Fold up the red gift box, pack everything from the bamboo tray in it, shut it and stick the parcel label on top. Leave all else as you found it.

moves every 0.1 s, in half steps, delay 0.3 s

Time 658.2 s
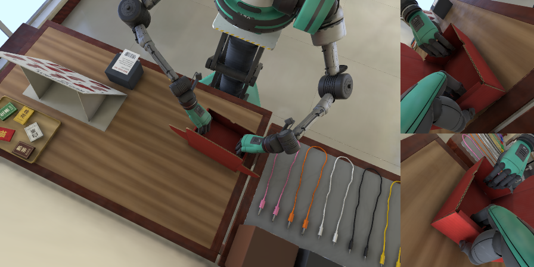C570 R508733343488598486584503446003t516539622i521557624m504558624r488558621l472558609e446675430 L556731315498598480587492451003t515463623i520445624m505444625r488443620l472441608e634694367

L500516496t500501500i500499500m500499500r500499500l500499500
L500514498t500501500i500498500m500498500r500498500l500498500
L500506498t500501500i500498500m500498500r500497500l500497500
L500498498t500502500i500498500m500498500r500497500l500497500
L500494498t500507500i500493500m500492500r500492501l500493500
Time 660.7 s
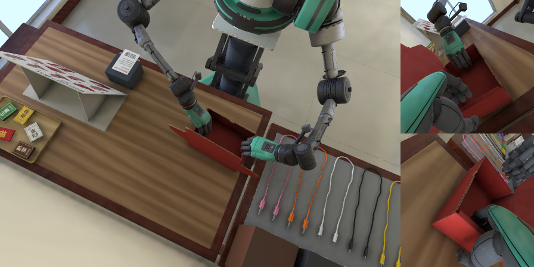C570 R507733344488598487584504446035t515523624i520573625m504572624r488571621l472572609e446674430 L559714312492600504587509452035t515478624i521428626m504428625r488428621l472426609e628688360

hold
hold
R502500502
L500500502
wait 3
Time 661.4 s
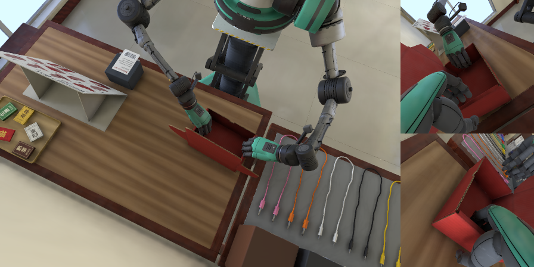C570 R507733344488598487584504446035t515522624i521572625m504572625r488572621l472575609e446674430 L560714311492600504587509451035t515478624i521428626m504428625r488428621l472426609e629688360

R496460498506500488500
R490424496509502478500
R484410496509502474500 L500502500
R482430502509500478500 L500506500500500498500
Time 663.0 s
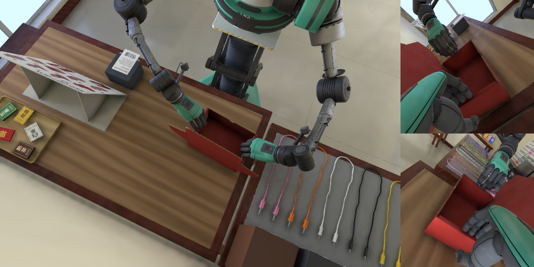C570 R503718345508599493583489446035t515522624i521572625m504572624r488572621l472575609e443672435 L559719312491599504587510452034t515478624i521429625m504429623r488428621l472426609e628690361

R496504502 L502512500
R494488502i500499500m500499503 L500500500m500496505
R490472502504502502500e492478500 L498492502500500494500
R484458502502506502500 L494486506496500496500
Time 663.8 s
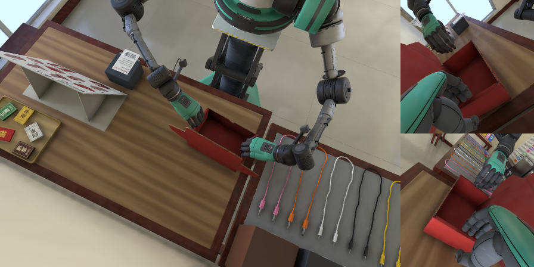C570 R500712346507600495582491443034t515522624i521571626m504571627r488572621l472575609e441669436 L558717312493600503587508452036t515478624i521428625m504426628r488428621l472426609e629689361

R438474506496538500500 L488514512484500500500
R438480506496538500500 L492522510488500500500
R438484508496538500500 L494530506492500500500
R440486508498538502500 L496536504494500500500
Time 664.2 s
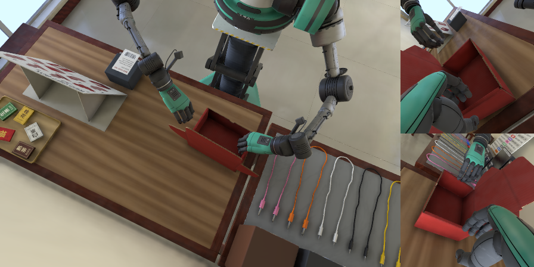C570 R490705347506599489569488428034t515522624i521571626m504571625r488572621l472575609e437665444 L556717315493599490587502452035t515478624i521428625m504428626r488428621l472426609e632690363

R440488508500540502500 L498542502
R444490505500538502500 L500542500
R460494505498526502500 L502530500
hold
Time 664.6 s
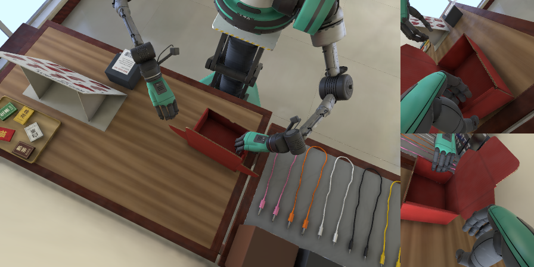C570 R478702348503599486547486413034t515522624i521571626m504571625r488572621l472575609e434662453 L555723315493599485587499452035t515478624i521428625m504428625r488428621l472426609e633692366

hold
hold
hold
Rt514509501i500514500m500513500r500514500l503503501
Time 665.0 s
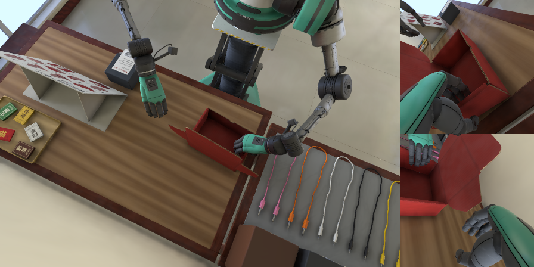C570 R471701349500599485534486407034t515522624i521571626m504571625r488572621l472575609e433660458 L555728315492599485587499451035t515478624i521428625m504428625r488428621l472426609e633694367

Rt517515501i499517501m500518503r500518501l503513498
Rt516514500i500519500m500519502r500518501l501516497
Rt514509498i501519498m500519500r499518499l497516497
Rt512503498i501519497m501519499r498518497l494515496
Rt511501498i501518495m501519497r498518496l494514494
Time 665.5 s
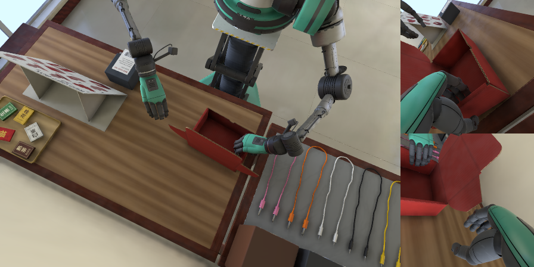C570 R471701349500599485534486407039t529531625i521586627m504586627r488586622l475582609e433660458 L555728315492599485587499451035t515478624i521428625m504428625r488428621l472426609e633694367

Rt510500498i501518493m500519496r498518494l496511494
Rt510501497i501517492m500519494r498518493l497511493
Rt510501497m500518493r498517492l497511492
Rt509501496i500506496m500518491r498517490l497511492
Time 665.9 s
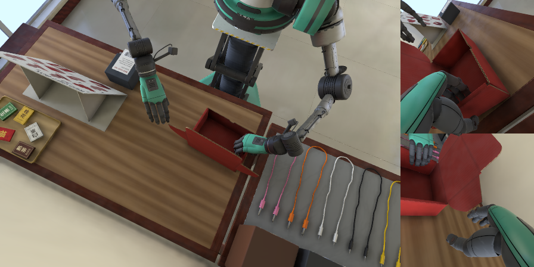C570 R471701349500599485534486407057t544537623i522608623m505609626r486608619l469602603e433660458 L555728315492599485587499451035t515478624i521428625m504428625r488428621l472426609e633694367

Rt509501497m500517490r499515490l497510491
Rt507501497i500501499m500514491r499511492l497508492
Rt509501495m500510493r500508494
R496498498500506500500t514501492i501505497r500504497 Lt500496501i500505500m500505500r500504500l500505500
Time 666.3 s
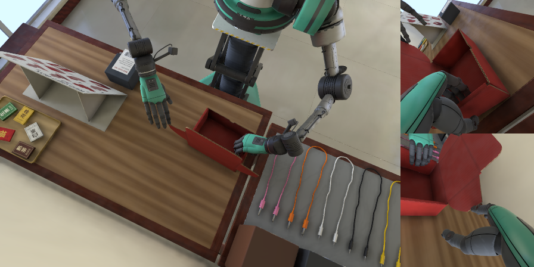C570 R471701349500599485534486407074t556538619i523622616m504633617r483631609l465616593e433660458 L555728315492599485587499451035t515478624i521428625m504428625r488428621l472426609e633694367

R488498492500514500500t517502490m500504498r500503497l499503497
R482498490498522502500t517503489m500503499r499503497l499503496 Lt500496500i500505500m500505500r500504500l500505500
R478498489498526502500t517502487i500500499m500503498 Lt500495500i500505500m500505500r500504500l500505500
R478498491498526502500t517501486m500504497l499503496e500494496 Lt500495500i500505500m500505500r500504500l500505500
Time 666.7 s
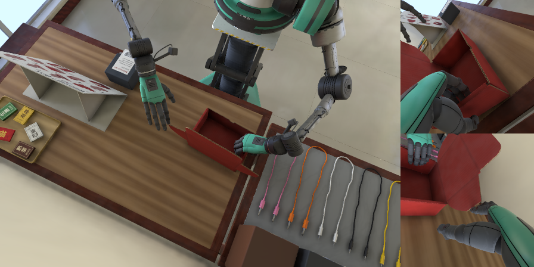C570 R471701349500599485533486407079t567539614i523621617m504645608r483640601l462622587e433660458 L555728315492599485587499451033t515477624i521429625m504429625r488429621l472427609e633694367

R480496489498526502500t516501484m500504496r500502499 Lt500495500i500505500m499505500r500504500l500505500
R480496489498524504500t514503483i500499501m500504496 Lt500495500i500505500m499505500r500504500l500506500
R480498489498524504500t511506483i500497502r500501499 Lt500495500i500505500m500505500r500504500l500506500
R480498489498526502500t507509485i500498502 Lt500495500i500506500m500506500r500504500l500506500
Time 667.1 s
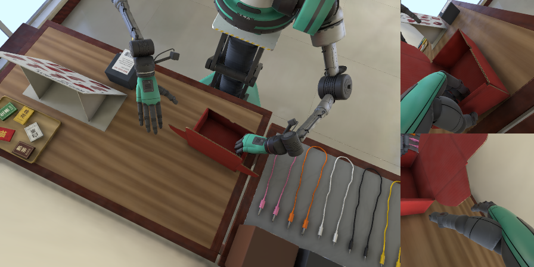C570 R466701346496599484515485402080t592542596i523623615m504650605r482643599l461624584e433660457 L555728315492599485587499451019t515471625i521437625m504437625r488435621l472434609e633694367

R480498489496526502500t502509491i500501500 Lt500495500i500506500m500506500r500504500l500506500
R480498487496524502500t500507495 L498500502500492500500t499499500i500506500m500501500r500504500l500506500
R478498483498522502500t499504498i500502499 L496500502500482502500t500493498i500503499m500502499r500507500
R477498481498522502500 L496500502500474502500t502481493i499507496m501504497r500508500l501502499
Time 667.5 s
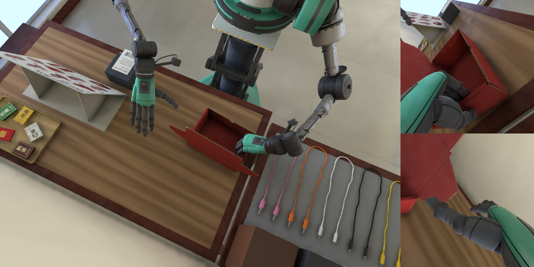C570 R462700344492598484500484401074t605547578i523621616m504653602r482645598l461625583e434661455 L555728315492599485587499451009t516466625i521442626m504442626r488439621l472441609e633694367

R477498479498520502500t500502499 L496498502500470500500t504470487i499510494m501507496r500506500l501503499
R477500479498520502500t499501500 L494498500500468500500t503470487i499514494r500503499e518500512
R477500479498520502500t500501500 L494498502500468500500t502473488i499516494m500507497r501504498
R477500481496522502500t501500499 L494500502500470500500i499517493
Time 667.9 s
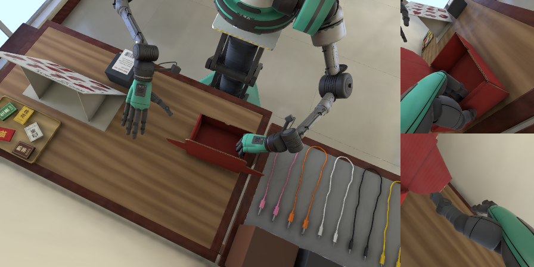C570 R457700340488598484483482403069t605554572i523624615m504653602r482645597l461625583e434662452 L554728316494599484593500463005t516464624i521444625m504444625r487446622l473446609e635695369

R477498481496522502500t501500499 L494498502500470500500l500501500
R477500479498520502500t501498499 L496498500500470500500
R477500479498520502500t502498499 L496498502500470500500
R477500479498520502500 L494498500498470502500
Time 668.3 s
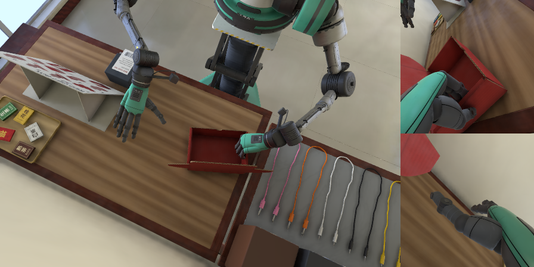C570 R453700336485598484469480407068t605555572i523624615m504653602r482645597l461625583e436663447 L553728316498599483599499483004t517463624i522444626m504445625r488446622l473447609e638695371

R477500479496522502500t501498499 L494500502500468500500
R484498482498516502500t502498499 L496498502500476500500
R492500492e502496488 L498498502500488500500
R498498498500502500500t501499499e498492498
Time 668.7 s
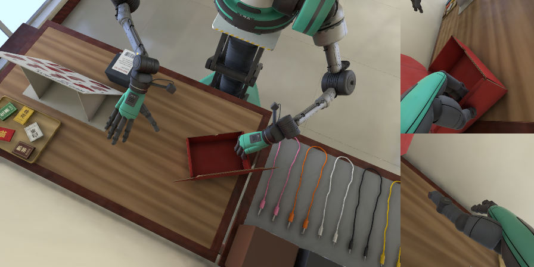C570 R448700332483597485458479412070t607553571i523624615m504653602r482645597l461625583e437665442 L552728316501599483600499502004t517463624i523444626m504445625r488447622l473447609e639696373

R500500502t501499498 L500500500
Rt501500497 Lt500473488l500501500
Rt500500499 Lt500479492i498512495m500505498r500503499
Rt500501499 Lt500493498i499504499m500502500r500501500
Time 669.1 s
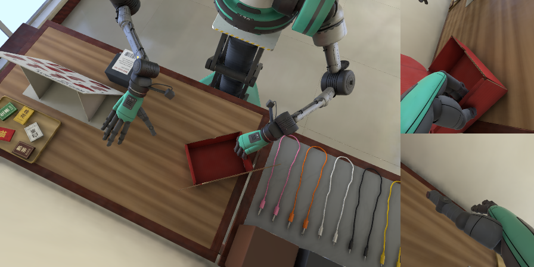C570 R446700330482597485452478415072t609552569i523624615m504653602r482645597l461625583e438664439 L552728316503599483599500513004t517463624i523444626m504445625r488447622l473447609e639697374

Lt500501500i500499500m500499500r500499500l500499500
Lt500501500i501499500m500499500r500498500l500498500
Lt500501500i501498500m500498500r500498500l500497500
Rt500500499 Lt500502500i500498500m500497500r500497500l500497500
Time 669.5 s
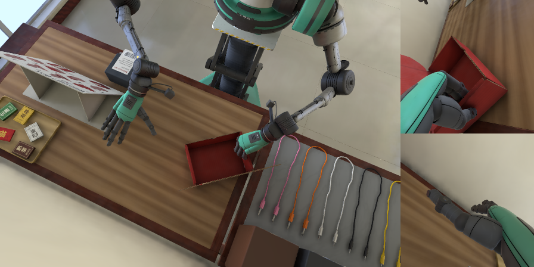C570 R446700330482597485452478415072t609552568i523624615m504653602r482645597l461625583e438664439 L552728316503599483599499512004t517464624i522444626m504445625r488446622l473448609e639697374

Lt500505499i500494499m500494499r500493500l500494500
Lt499510499i499490499m500489499r500488500l500484500
Rt500501500 Lt499511500i499488500m500488500r500490499l500487500
Rt500501500 Lt499508500r500490500l500491500
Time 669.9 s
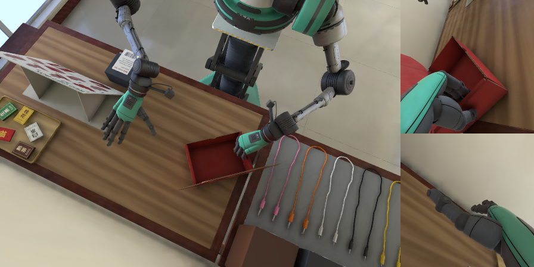C570 R446700330482597485452478415071t609552567i523624615m504653602r482645597l461625583e438664439 L552728316503599483599500512010t517467625i523441626m504442625r488443622l473445609e639697374

Lt499504500i499496500l500493500
Rt501500499 Lm500498500r500496500
hold
Rt501499499
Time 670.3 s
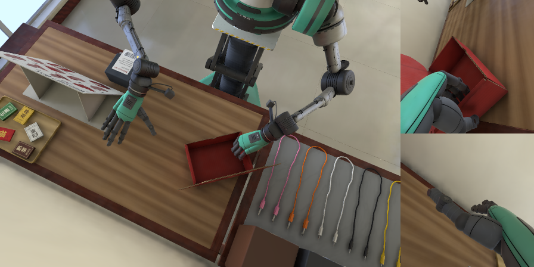C570 R446700330482597485452478415071t609553566i523624615m504653602r482645597l461625583e438664439 L552727316503599483599500512032t516477624i522429625m504430625r488432621l473431609e639697374

Rt501499499
Rt501500499 L500498500
Rt500501499 L500492500
Rt501501497 L504456500
Rt501502494 L510420500502498502500
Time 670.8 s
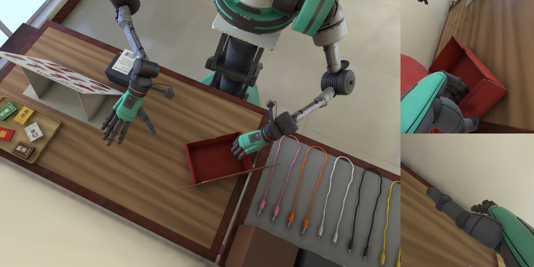C570 R446700330482597485452478415071t611552565i523624615m504653602r482645597l461625583e438664439 L552728316503599483599500512035t515478624i521428625m504428625r488428621l473426609e639697374

Rt501501496 L522400497502496506500
Rt500501497 L536406499506496508500
Rt500501499 L556414497508494512500
L566426496512494514500
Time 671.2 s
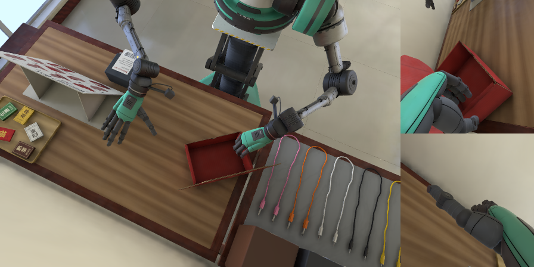C570 R446700330482597485452478415070t612553562i523624615m504653602r482645597l461625583e438664439 L553720316502599483599500513035t515478624i521428625m504428625r488428621l473426609e640695372

Rt499502500 L550454499508494510500
Rt499501500 L522482499504498504500
hold
Rt500501500
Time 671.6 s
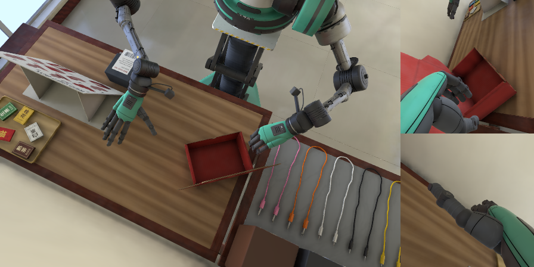C570 R446700330482597485452478415068t612555559i523624615m504653602r482645597l461625583e438664439 L563701316494599489598508517035t515478624i521428625m504428625r488428621l473426609e647689372

hold
Rt500501499i500501499
Rt492513505i501504497
Rt474531510i502515487
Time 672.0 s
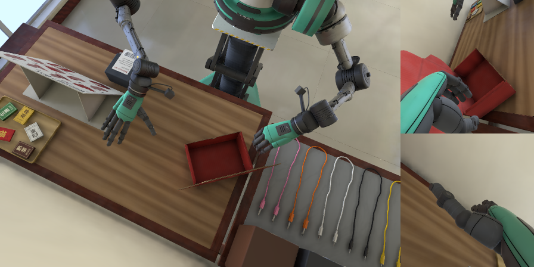C570 R446700330482597485452478415067t611556559i523624615m504653602r482645597l461625583e438664439 L564700316494599490598508518035t515478624i521428625m504428625r488428621l473426609e648688373

Rt454542512i503519483l499500500
Rt457533510i502514487
hold
Rt488506502i501502498
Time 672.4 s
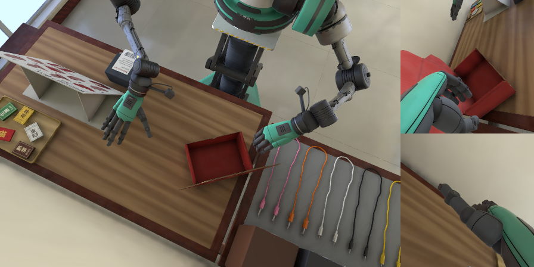C570 R446700330482597485452478415050t597577566i524631610m504653602r482645597l461625583e438664439 L565700316494599490598508518035t515478624i521428625m504428625r488428621l473426609e648688373

Rt492503502i501505494
Rt494502502
R500506500t495502501e504520500 L500506500
R500522498e510560498 L500522500502500500500e504514498
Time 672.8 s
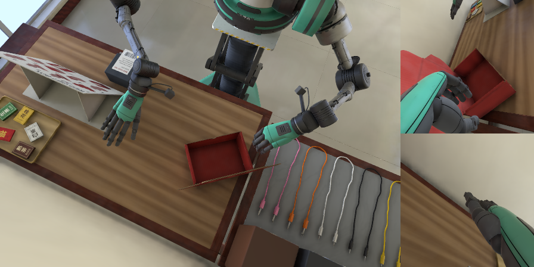C570 R446700330482597485452478415029t561602573i526639603m504653602r482645597l460625583e438664439 L564700316494599490598508518035t515478624i521428625m504428625r488428621l473426609e648688373

R502544500e514598494 L500540500e510526494
R500558500502500500500e516616492 L498554498e514536492
R498558498t501500500e518618492 L498556498e514538494
R500548498e520610489 L500550498e514536494
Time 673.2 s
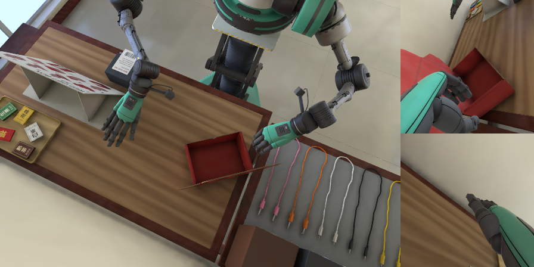C570 R446703330482597485452478415028t556604575i526640601m504653602r482645597l460625583e439669439 L565703316494599490598508518035t515478624i521428625m504428625r488428621l473426609e648689373

R502534500t499500500e520602487 L502536502e514532492
R500514502t497501500e520586485 L502518502e512522490
R500500502498500500500e518554490 L502502502498500500500e508506494
Rt496502500
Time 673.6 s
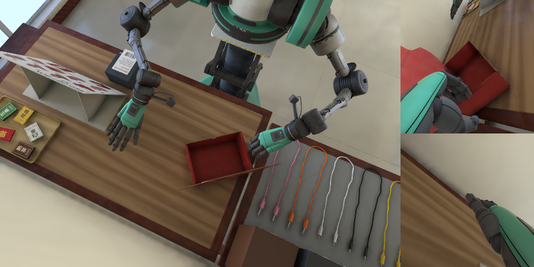C570 R446714330482597486452479415028t557603575i526640601m504653602r482645597l460625583e442692438 L564714316494599491598508518035t515478624i521428625m504428625r488428621l473426609e651696372

Rt501500500 L500496502
hold
Rt499500500
Rt501500500i499499501l500498502
